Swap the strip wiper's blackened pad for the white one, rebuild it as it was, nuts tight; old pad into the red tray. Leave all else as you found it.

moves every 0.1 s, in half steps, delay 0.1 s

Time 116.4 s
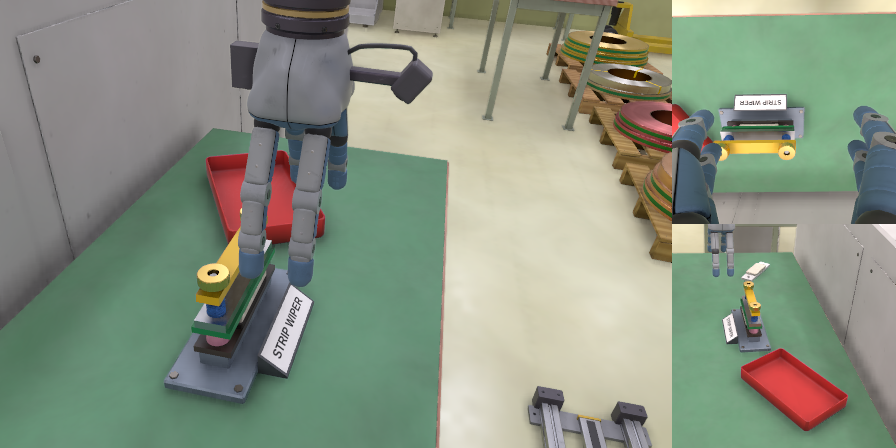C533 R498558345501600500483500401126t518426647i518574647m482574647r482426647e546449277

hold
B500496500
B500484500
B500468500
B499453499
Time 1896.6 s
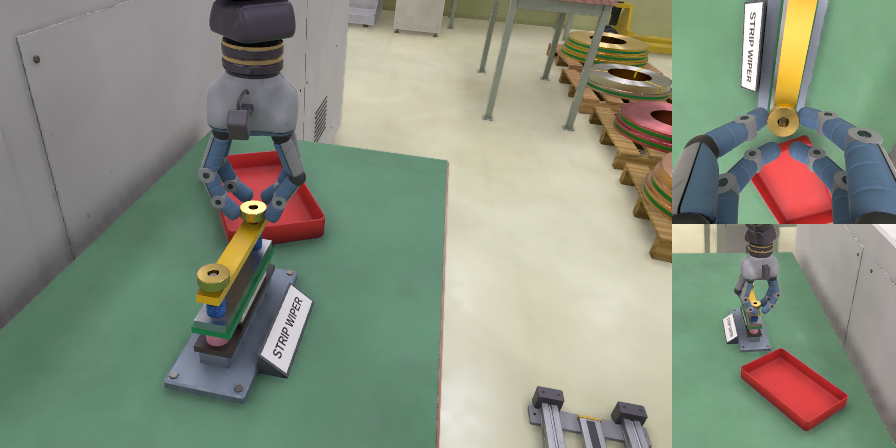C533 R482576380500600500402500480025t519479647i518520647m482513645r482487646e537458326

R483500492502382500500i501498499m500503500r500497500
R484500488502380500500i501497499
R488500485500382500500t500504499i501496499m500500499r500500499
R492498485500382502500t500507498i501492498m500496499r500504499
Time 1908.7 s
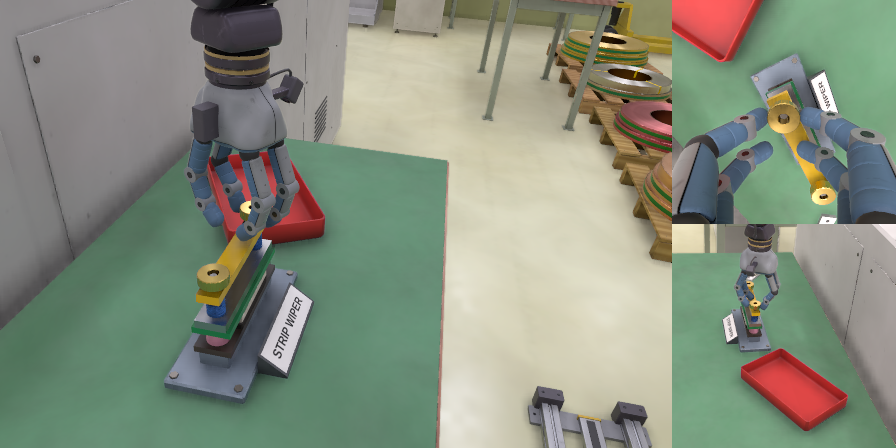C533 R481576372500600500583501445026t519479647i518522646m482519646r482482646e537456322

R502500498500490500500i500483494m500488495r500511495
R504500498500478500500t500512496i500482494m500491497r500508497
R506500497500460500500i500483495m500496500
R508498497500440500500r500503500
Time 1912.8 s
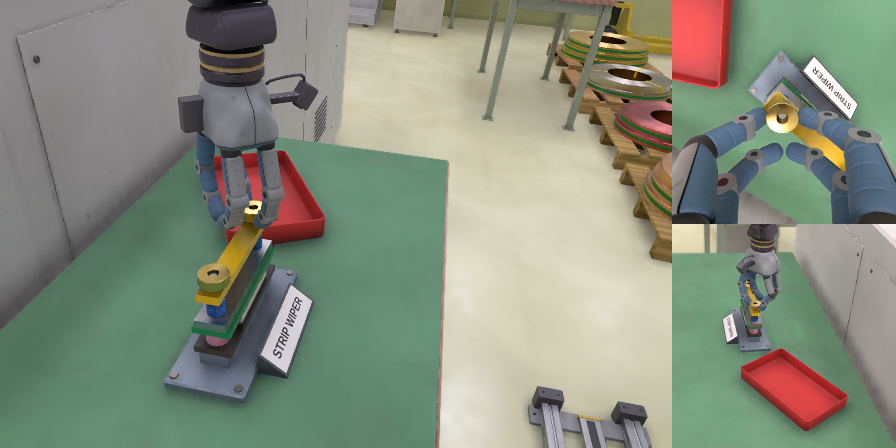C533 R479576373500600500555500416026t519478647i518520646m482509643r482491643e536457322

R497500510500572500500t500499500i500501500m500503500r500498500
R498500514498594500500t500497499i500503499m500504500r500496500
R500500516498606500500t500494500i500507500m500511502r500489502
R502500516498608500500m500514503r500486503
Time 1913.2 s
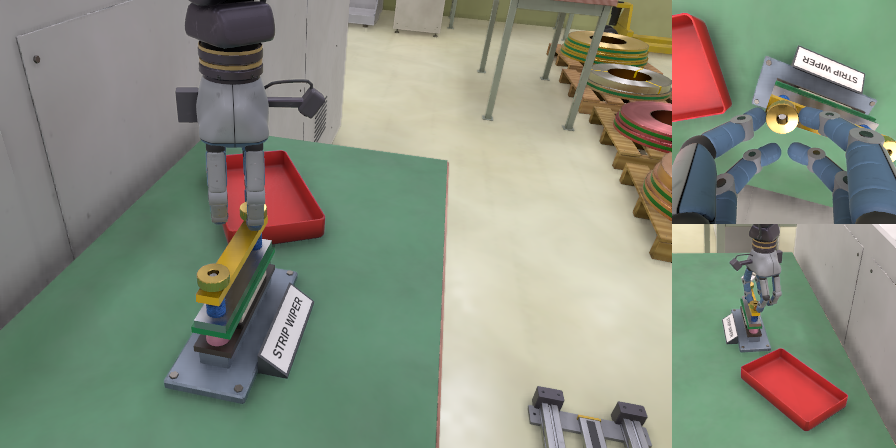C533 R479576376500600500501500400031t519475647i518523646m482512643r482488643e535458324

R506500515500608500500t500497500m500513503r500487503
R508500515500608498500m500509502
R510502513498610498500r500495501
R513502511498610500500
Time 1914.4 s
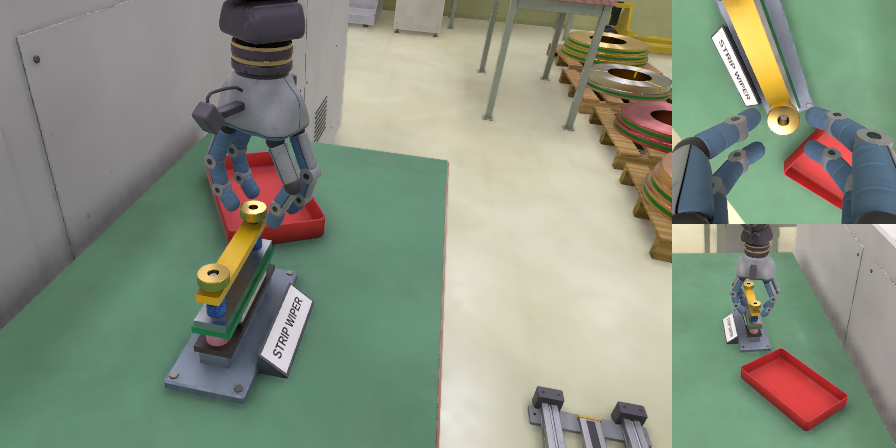C533 R486576379500600500424500565041t519471647i518528646m482528647r482472647e539456324

R508500485498610500500
R506500485498602498500
R503500492500566498500
R500502496500528500500
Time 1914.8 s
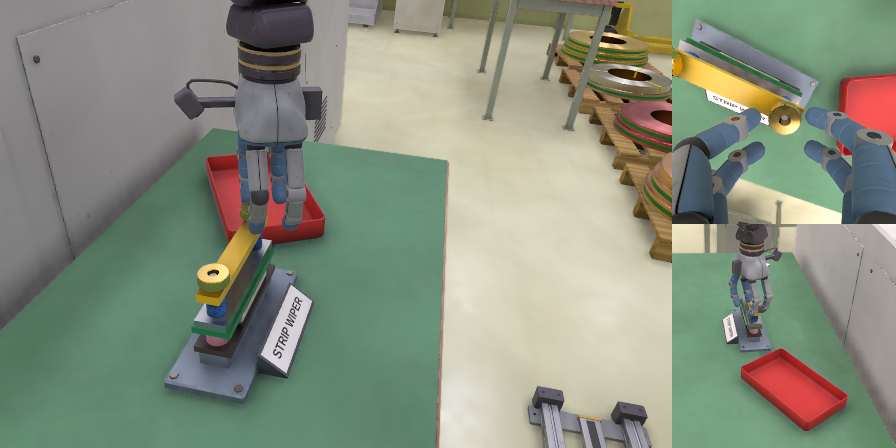C533 R488576376500600500486500599041t519471647i518528646m482528647r482472647e540455323

R500500498
R500500500
Rt500502500i500498500m500498500r500502500
Rt500505500i500495500m500495500r500505500
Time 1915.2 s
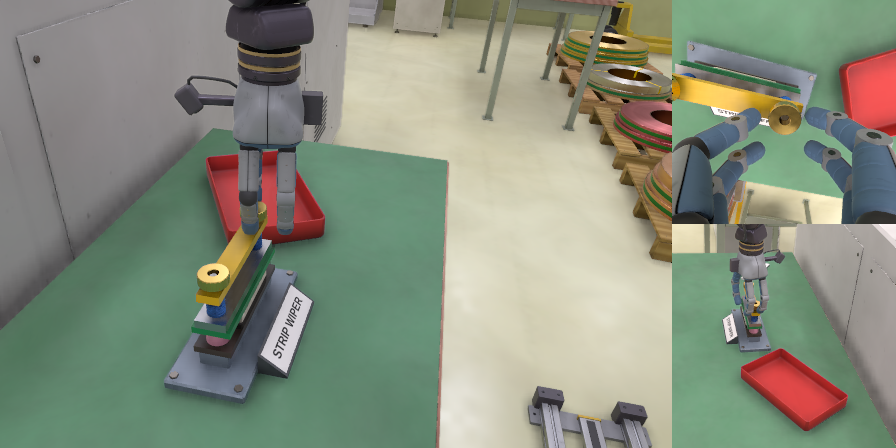C533 R488576376500600500492500600041t519471647i518528646m482528647r482472647e540455323

Rt500508500i500492500
Rt500505500i500495500m500495500r500505500
Rt499505500i500495500m500495500r500505500
Rt499504500i500500501m500495500r500505500
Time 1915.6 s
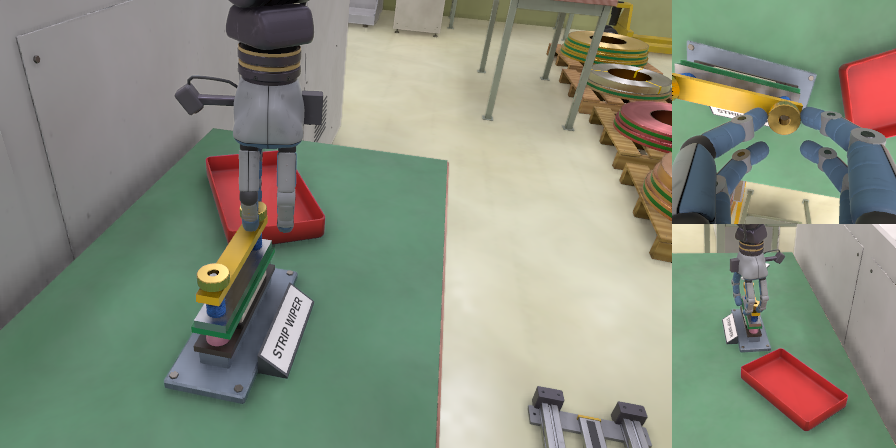C533 R488576376500600500492500600028t519478647i518522647m482523647r482478646e540455323

Rt500503499i500495499m500496499r500503499
Rt500506498i500489496m500491497r500508497
Rt500510496i500482493m500486494r500513494
Rr500512495
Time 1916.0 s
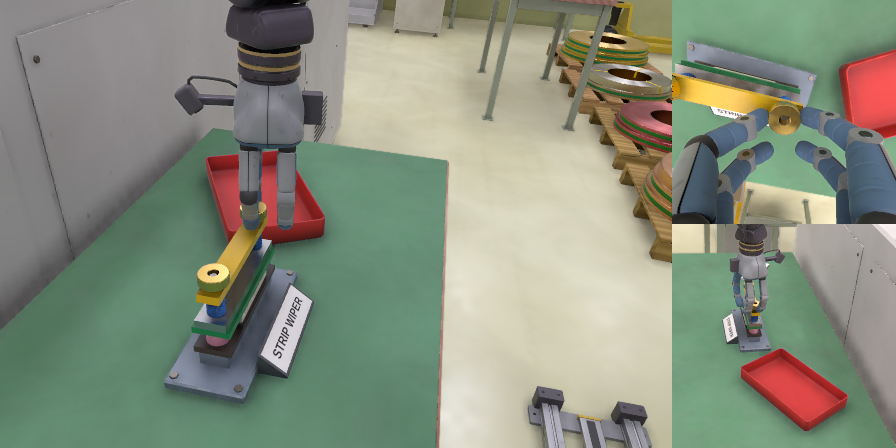C533 R488576376500600500491500600025t518480646i518521646m482516645r482484645e540455323

R500500500500498500500t500512496i500482494m500491497r500510497
R500500502500490500500r500505499
R500498502500478500500r500503500
R499498506500458500500m500498499
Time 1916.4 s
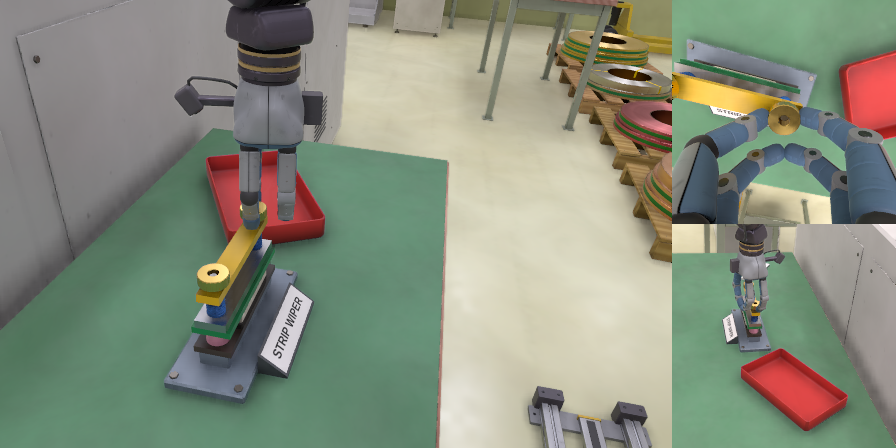C533 R488576376500600500489500599024t518481646i518520646m482507642r482493642e540455323

R497500508500438500500t500510497i500484495m500499500r500501500
R493500511500416500500t499509497i500485495m500501500r500499500
R491500513502398500500t499508497i500487496m500502501r500498501
R491500513502390500500t499506498i500489497m500504502r500496502
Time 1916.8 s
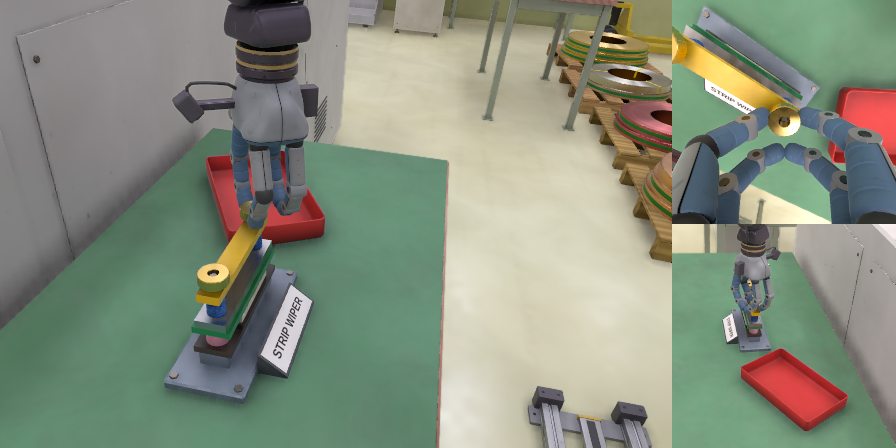C533 R486576378500600500443500582024t519481646i518520646m482507642r482493642e539456324

R487500512502388500500i500490497m500504502r500496502
R485500508500388500500r500496501
R485500506500386500500t499506498i500491497
R482500500500386500500i500492498m500503501r500497501
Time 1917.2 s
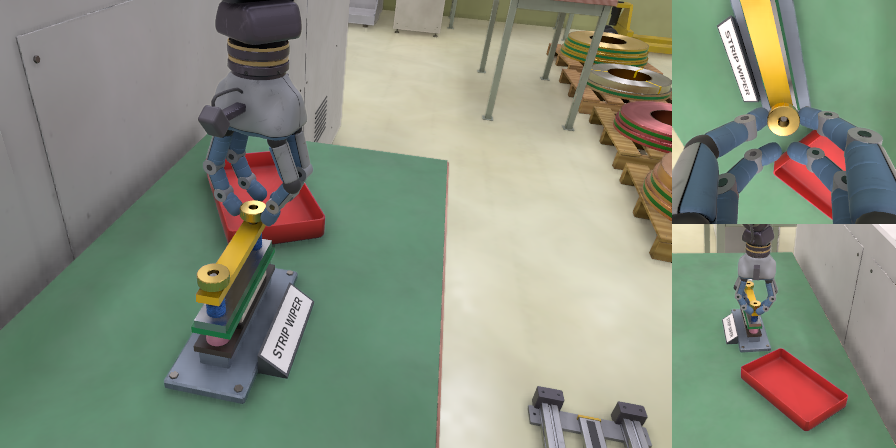C533 R484576380500600500402500519025t519480647i518521647m482511644r482489644e537458326

R482498500502388502500t499507498i500490497m500500499r500501500
R483500496502388502500t499510497i500488496m500497498r500503499
R485500492500388502500t499511496i500486495m500494497r500506497
R487500489500388500500r500505498
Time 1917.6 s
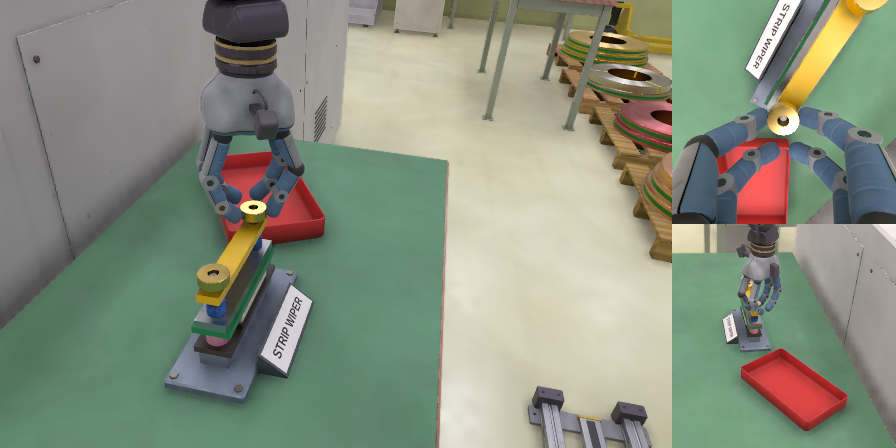C533 R481576379500600500417500444024t519480647i518520646m482511643r482489644e536458326

R488500485502388500500m500498500r500503499
R492498483502388502500
R492498483502388502500t500510497i500488497m500501501r500499501
R498500482500388500500
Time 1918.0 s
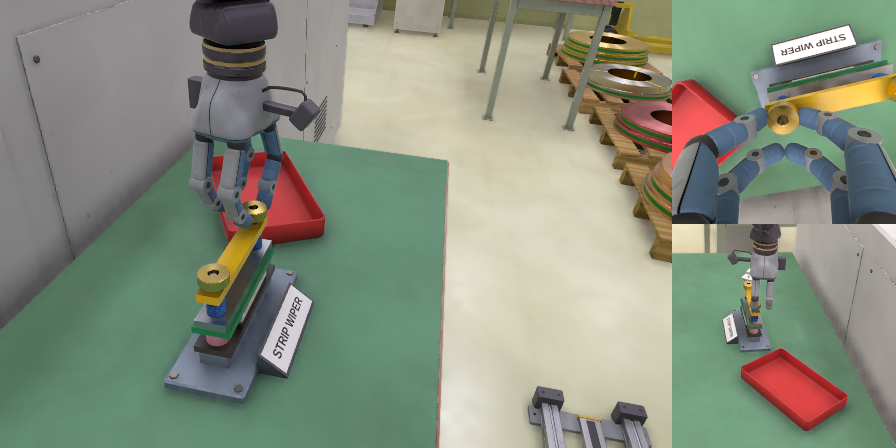C533 R479576377500600500480500402024t519479647i518520646m482508643r482492642e536458324

R498500484500390500500
R504500485500406500500t499508497i500491497m500503501r500497501
R505500489502430500500t499507498i500492497m500504501r500496501
R501500494500460500500m500504501r500496501
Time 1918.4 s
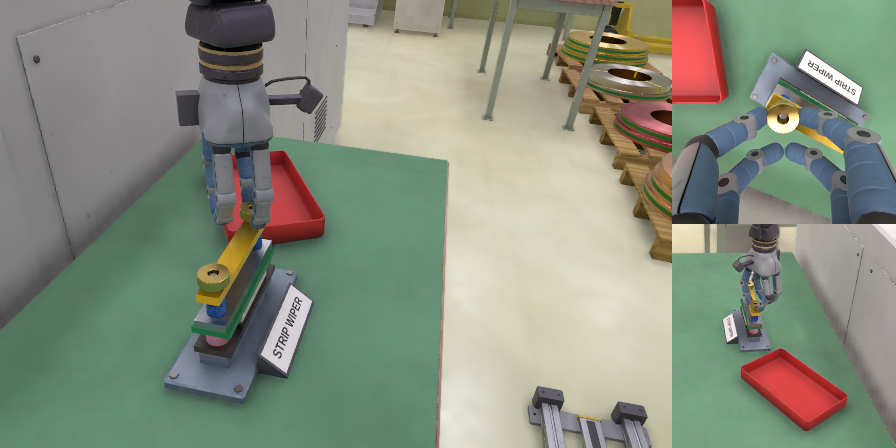C533 R479576374500600500548500412025t519479647i518520647m482509643r482491644e536457322

hold
R502500500t499509497i501490497m500499500r500501500
Rt499510497i501487496m500496499r500504499
Rt500508498i500490497m500497499r500503499
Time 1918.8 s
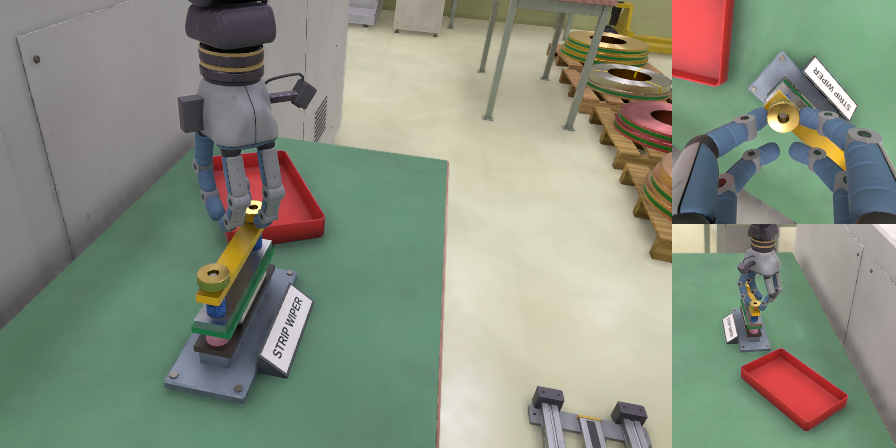C533 R479576373500600500558500419025t519480647i518520647m482512644r482488644e536457322

R500500500500506500500t500503499i500497499m500500499r500500499
R498500502500514500500t501500500i500501500m500503501r500497501
R498500504500528500500t500499500m500504501r500496501
R497500506500544500500i500501500
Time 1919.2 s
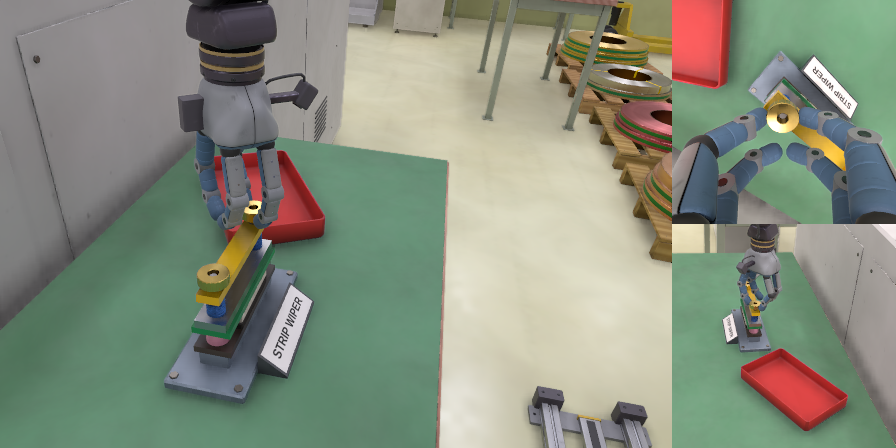C533 R479576373500600500553500415027t519479647i518521647m482511643r482489644e536457323

R497500510500574500500t500499500i500501500m500503501r500497501
R498500514500598500500t500497499i500503500m500504500r500496500
R500500516498610500500t500493499i500507500m500510501r500490501
R502500516498614500500i500506500m500512502r500488502
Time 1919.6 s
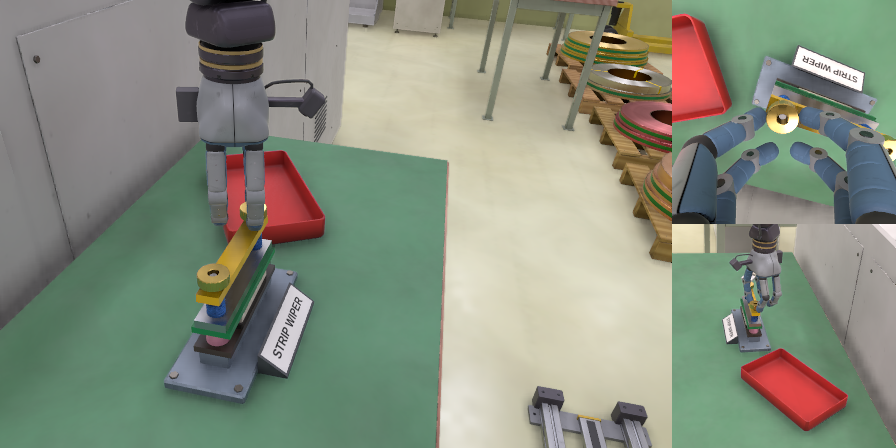C533 R479576375500600500510500400030t519477647i518522647m482514644r482486645e535458323

R506500517498614498500t500497500i500504500m500511502r500489502
R510500515500614498500
R512502513500614500500m500504501
R513500511500614500500r500498500
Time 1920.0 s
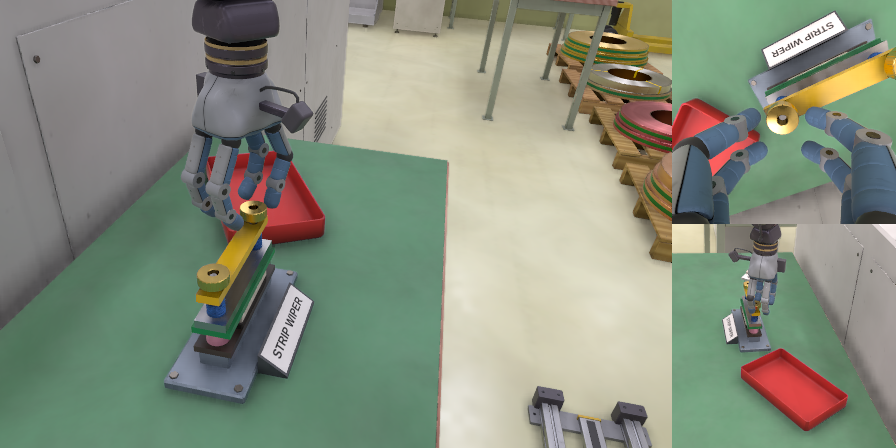C533 R480576379500600500428500430041t519471647i518528647m482526646r482474646e536458325

R515500508498614500500
R517500504498614500500
R518500500500614500500
R518500496500614498500
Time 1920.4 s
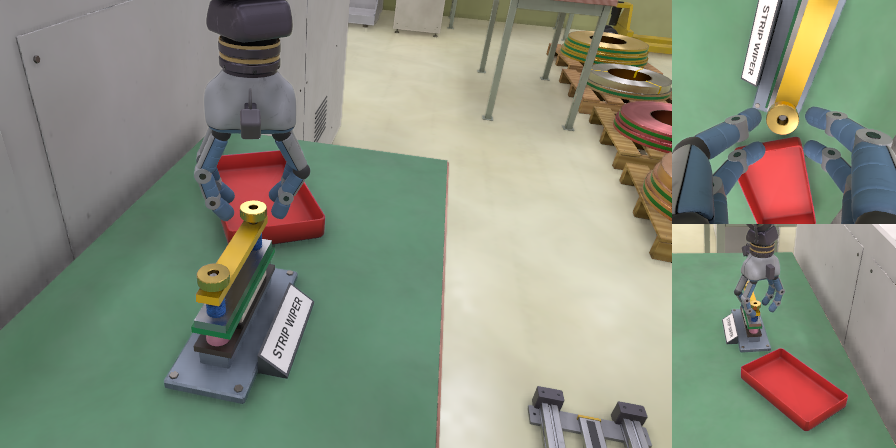C533 R483576380500600500400500503040t519472647i518528647m482528647r482472646e538458326

R515500494498614500500
R515502490498614500500
R513500488500614500500
R508500485500614500500
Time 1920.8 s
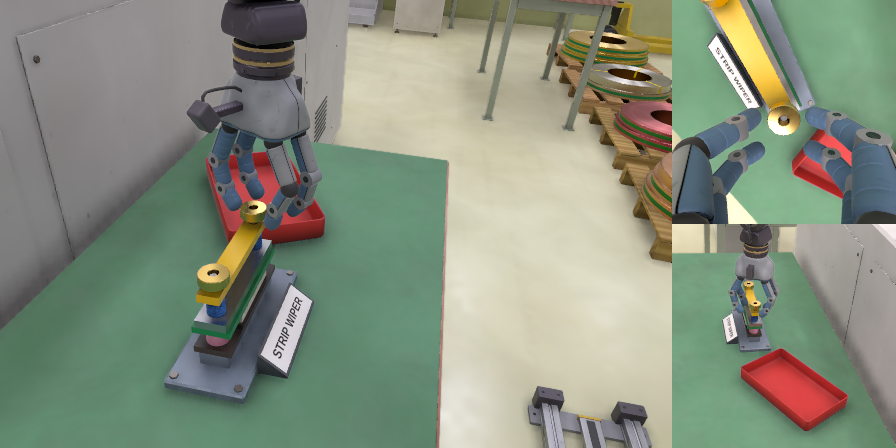C533 R487576379500600500432500574040t519472647i518528647m482528647r482472646e539456324

R506500483498614500500
R504500483498616500500
R500500484498614498500
R496500482500614498500
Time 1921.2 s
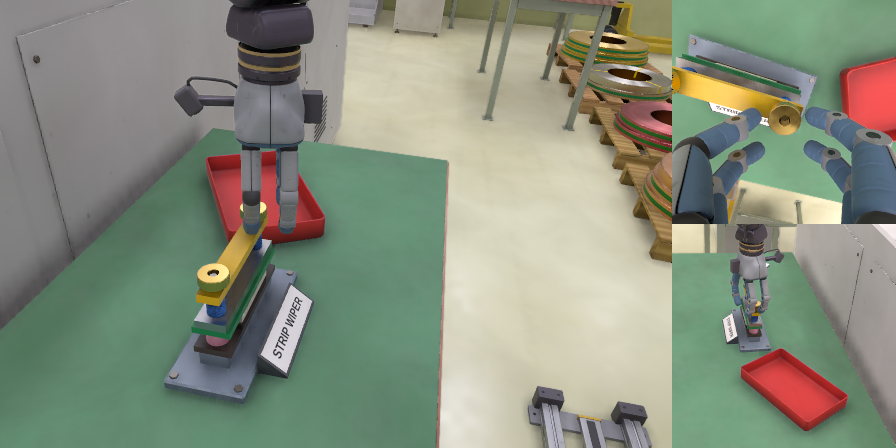C533 R488576376500600500506500600040t519472647i518528647m482528647r482472646e540455322

R492500485500614500500
R490500485500614500500
R486500487498614500500
R485500490498614500500
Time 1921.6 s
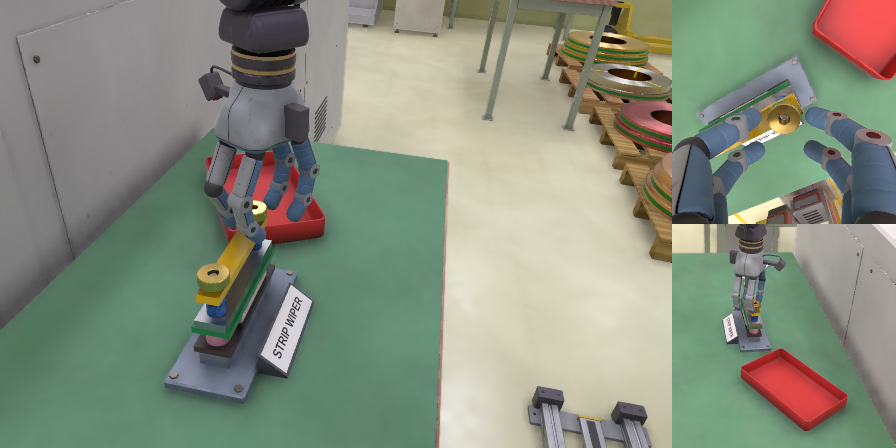C533 R486576372500600500575500566040t519472647i518528647m482528647r482472646e540455321

R483500496500616500500
R484502498500614500500
R482500500498614500500
R484500502498606500500
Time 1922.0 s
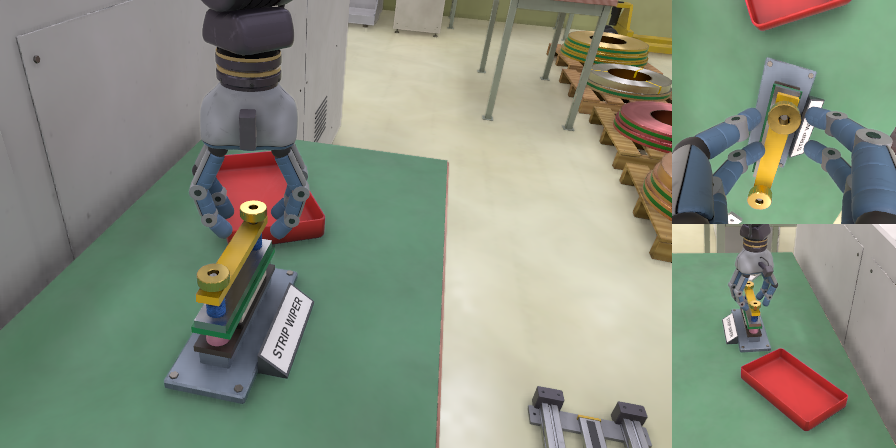C533 R483576371500600500600500501040t519472647i518528647m482528647r482472646e538455321

R490500503500570500500
R496500502500530500500
hold
hold
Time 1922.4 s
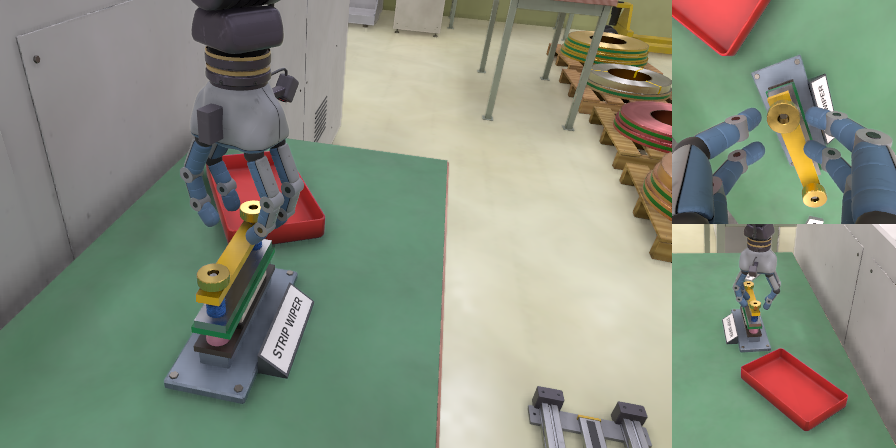C533 R481576372500600500587500452040t519472647i518528647m482528647r482472646e537456321

Rt499502500i500498500m500498500r500501500
Rt499505500i500495500m500495500r500505500
Rt500508500r500508500
Rt500505500i500495500m500495500r500504500
Rt500505500i500495500m500495500r500505500
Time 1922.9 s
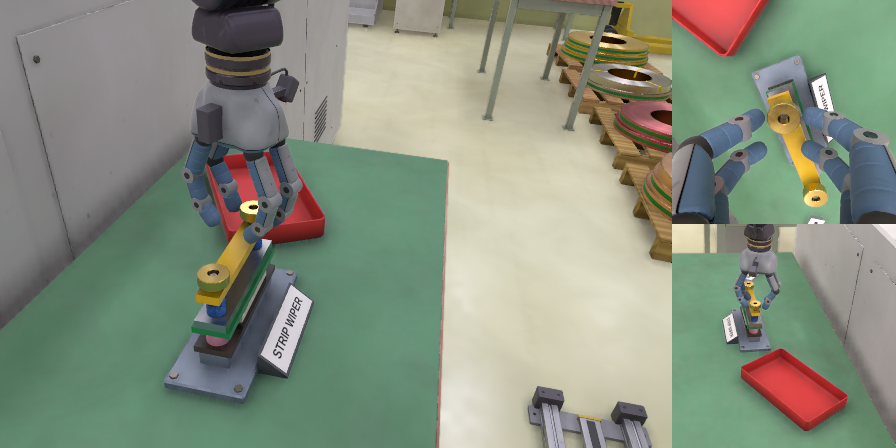C533 R481576372500600500588500452030t518478647i518524647m482523647r482477646e537456321

Rt500504500i500495500m500495500r500504500
Rt500504499i500495499m500495499r500505499
Rt500508497i500489496m500490496r500510496
Rt500511495i500483493m500486494r500514494
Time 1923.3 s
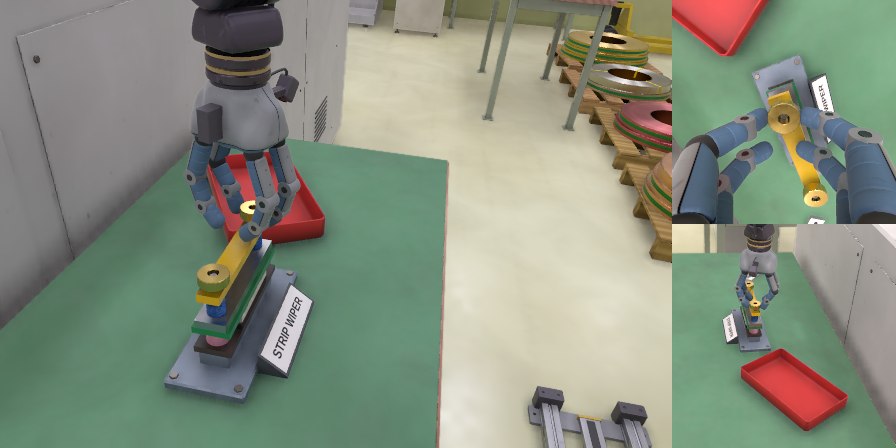C533 R481576372500600500588500452026t518480647i518521647m482518646r482482646e537456321

hold
R500500500500498500500t500513496i500483494m500492497r500509497
R502500498500490500500r500504499
R504500498500478500500r500503500
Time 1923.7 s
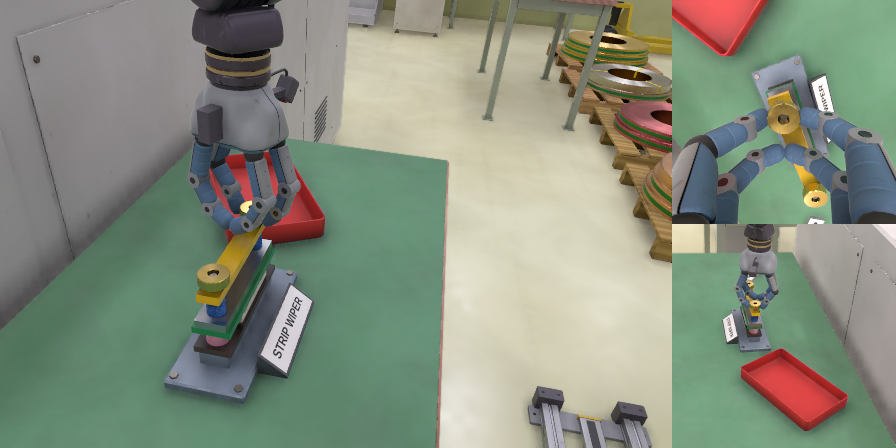C533 R481576372500600500588500453024t518481646i518520646m482507642r482493641e537456321

R506500497500460500500t500512496m500498500r500502500
R510500497500440500500t500511496i500486495m500499500r500501500
R514500498502414500500t500509497i500488496m500501501r500499501
R516500500502394500500t499508497i500489497m500503501r500497501
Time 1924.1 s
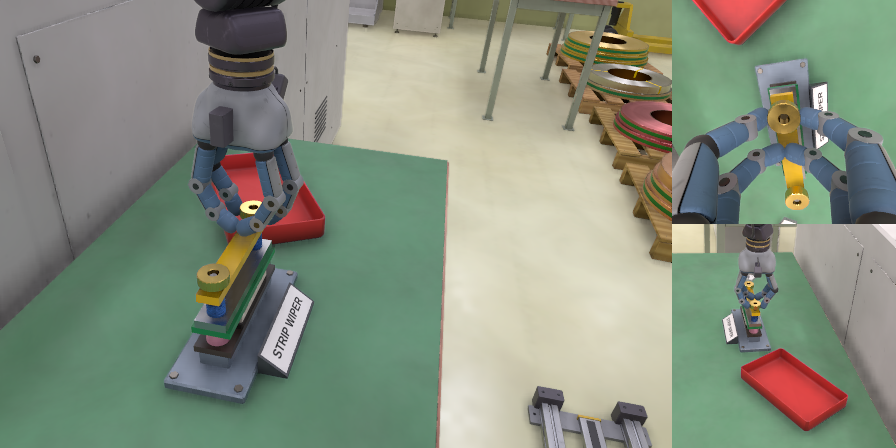C533 R483576371500600500599500484024t519480647i518521646m482507642r482493642e538455321

R516500502500384500500i500490497r500496501
R517498506500384500500t499507498i500491498m500504501r500496501
R515498510502384500500
R512500513502384500500t500508497i500487496m500499500r500501500
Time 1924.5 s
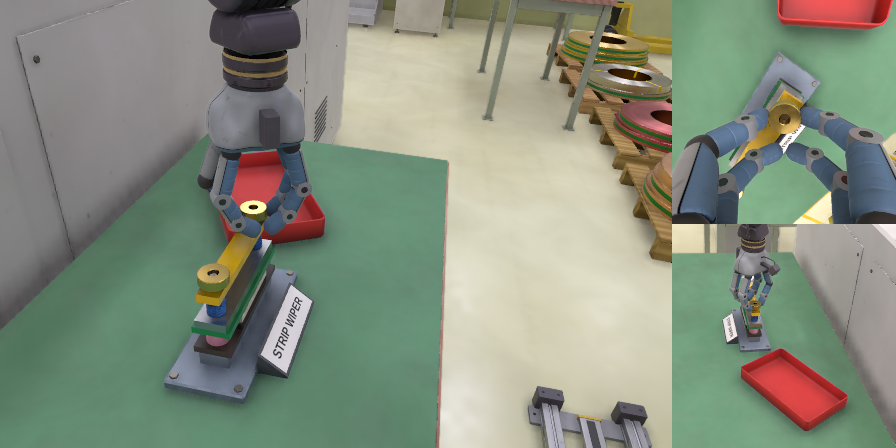C533 R486576372500600500581500559025t519481647i518521647m482510643r482490643e540455321

R510500515500382500500t500509497m500497499r500503499
R506500517500382500500i501486495
R502500518500382502500i501487496
R500500518502384502500t499508497i501488496m500501500r500499500
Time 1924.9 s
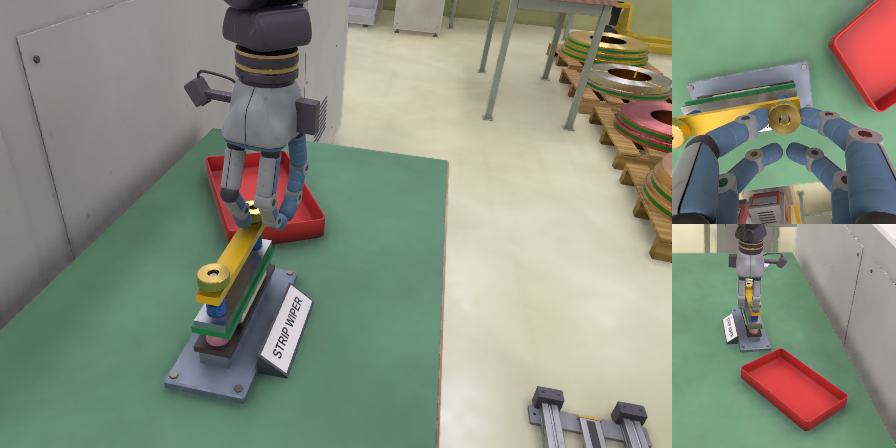C533 R488576375500600500523500597024t519481646i518521647m482509643r482491643e540455322

R500500516502384500500t499507498i501490497m500502501r500498501
R494500515502382500500i501490497m500503501r500497501
R489500513500382500500i501490497m500501501r500499501
R489500513500384500500i501490497
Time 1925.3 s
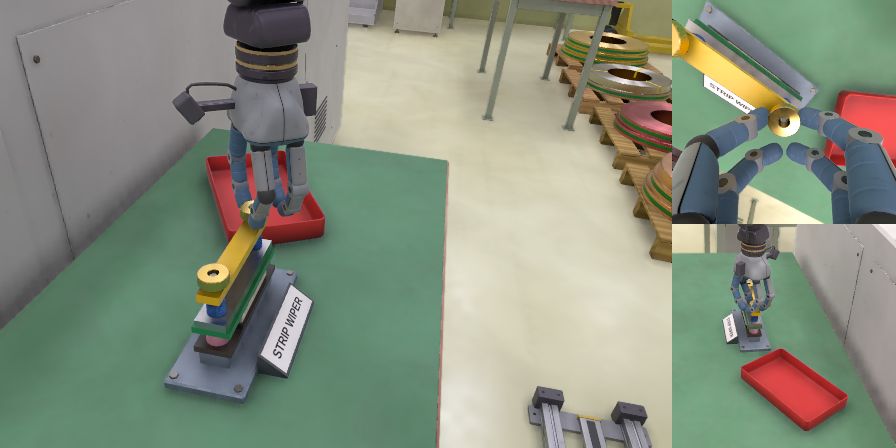C533 R486576378500600500436499577024t519480647i518521647m482510643r482490643e539456325

R485500510502384500500t499506498i501491498m500502501r500498501
R483498508502382500500i501491497m500501500r500499500
R482498502502382500500i502493498m500503501r500497501
R482500498502382500500t499506498i502493498
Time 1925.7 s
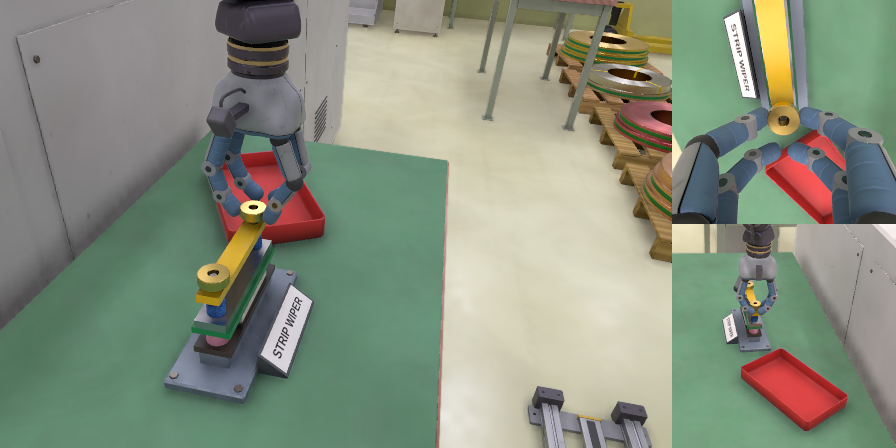C533 R484576380500600500400500507024t519480647i518520646m482511644r482489644e537458326

R482500498502384502500t499507498i502492498m500500499r500501500
R483500492500384500500t499508497i502491497m500499499
R485500490500384500500t499509497i502490497m500497499r500503499
R488500485500382500500t500510497i502489497r500503499
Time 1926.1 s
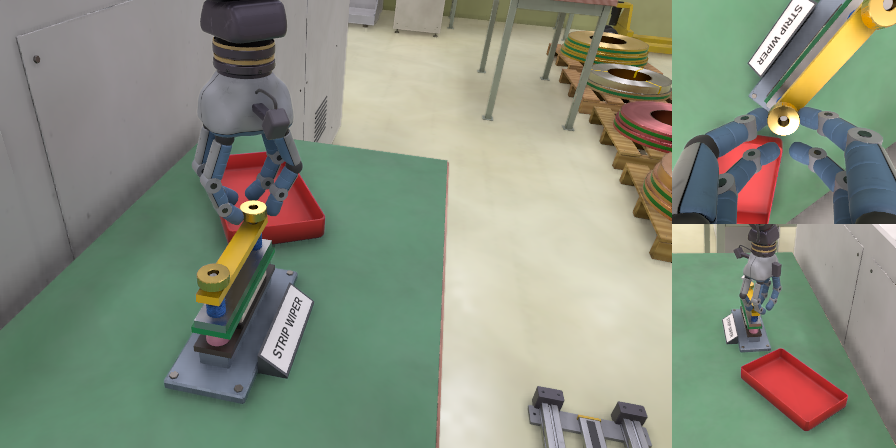C533 R480576379500600500426500432025t519480647i518520646m482512644r482489644e535458325

R490498485502384502500i502489497m500497500
R492498483502384502500i502490497
R498500480500384500500t499508497i502490497m500501500r500499500
R500500482500386500500t499507498i502493498m500503501r500497501
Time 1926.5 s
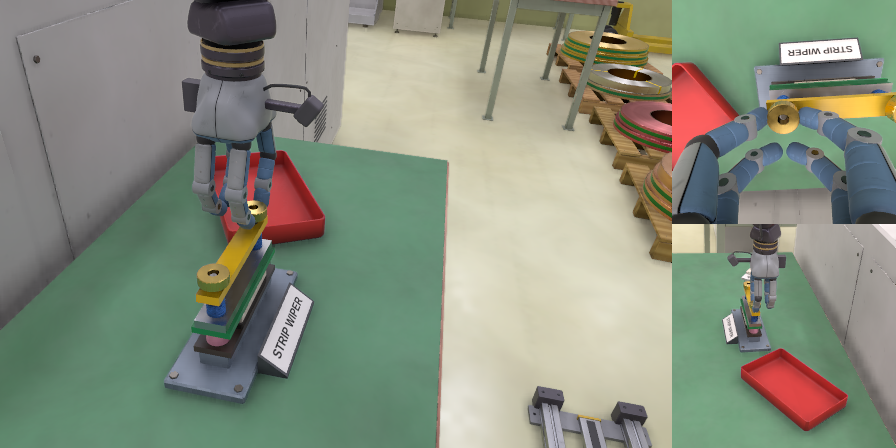C533 R479576376500600500499500400024t520480647i518520647m482509644r482491644e535458324

R502500484500404500500t499506498i502495498m500505501r500495501
R505500489500430500500t499506498i502496499m500505501
R501500494500460500500i502495499m500503501
Rt499509497i502492497m500498499r500502499
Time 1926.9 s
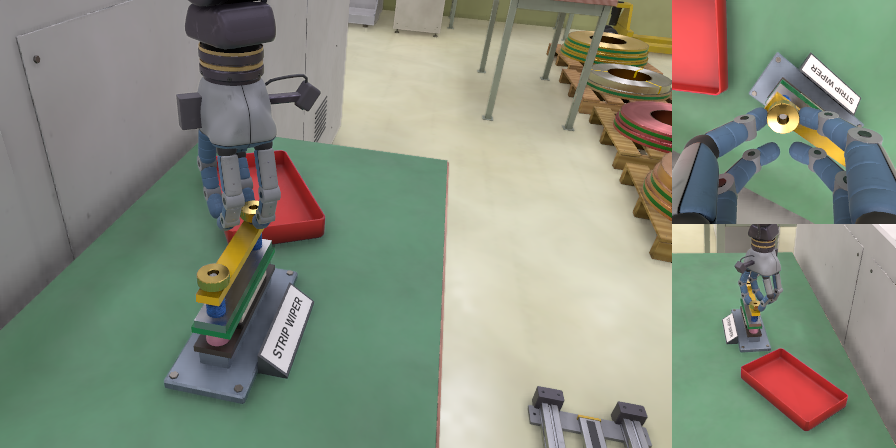C533 R479576373500600500555500417025t519479647i518521647m482514645r482487644e536457322

Rt500511496i502487496m500493498r500507498
Rt500512496i502485495m500491497r500508497
Rt500509497i502489497m500495499r500505499
R500500500500506500500t500503499i501497499m500502500r500498500
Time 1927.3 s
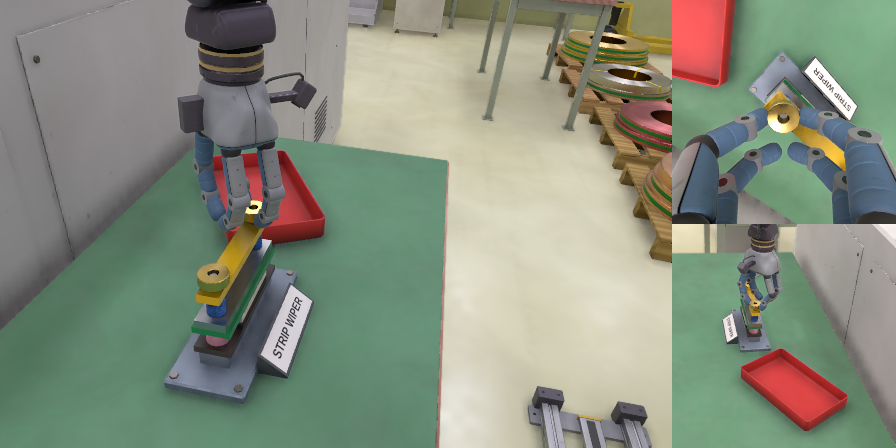C533 R479576373500600500558500419024t519480647i518520646m482509643r482491643e536457322

R500500500500514500500t500499500i500501500m500506502r500494502
R498500502500528500500i500501500m500506501
R497500506500546500500t500499500i500501500m500505501r500495501
R497500512500574500500i500502500m500504501
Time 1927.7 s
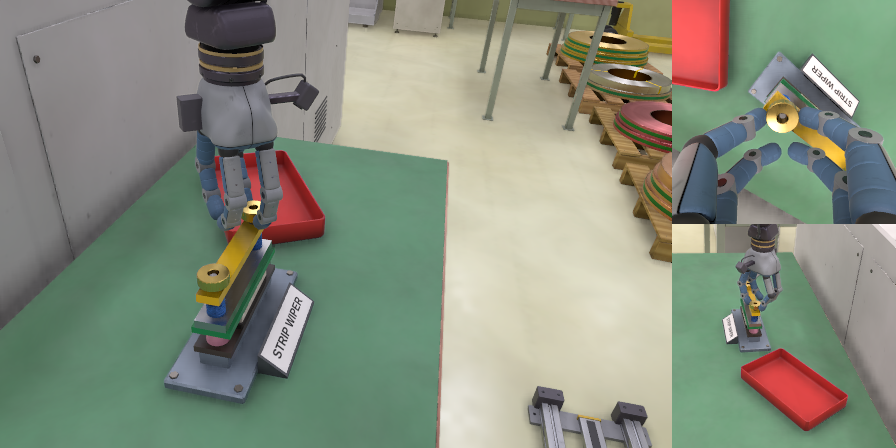C533 R479576374500600500546500411028t519478647i518521647m482513644r482488644e536457323

R498500514498598500500t500497500i500504500m500504501r500496500
R500500516498610500500t500494499i500507500m500510501r500490501
R502500518498614500500m500511502r500488502
R506500517500614500500i500503500m500510502r500490502
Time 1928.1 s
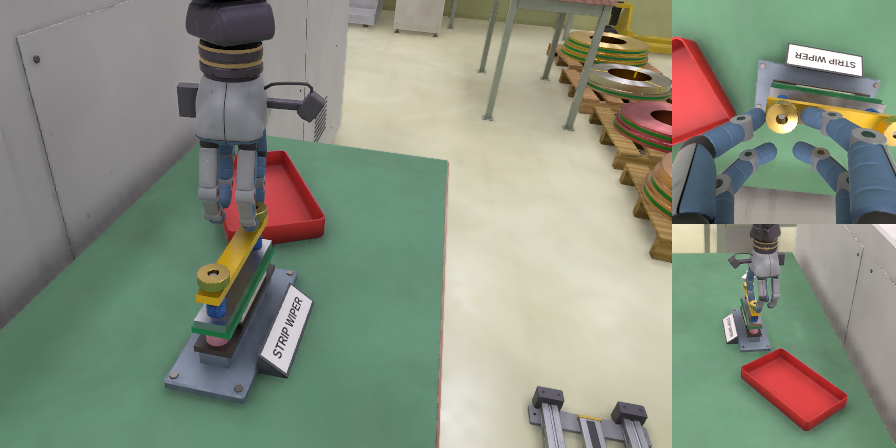C533 R479576377500600500480500402037t519474647i518526647m482519645r482481645e535458324

R510502515500614500500t500499500m500506501r500494501
R512500513500614500500r500497501
R515500510498614500500m500502500
R515500506498614500500r500498500
